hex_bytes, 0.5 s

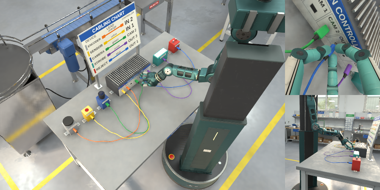R 0 1254 1021, -56 61 56, 40 -40 83, 9, tips 0 -12 151, 12 7 154, -10 6 151. Base. Camera 1311, 0 82 58, 100 0 0

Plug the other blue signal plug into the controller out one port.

84E82286C800800800DF8800800800800800800800800800800800800
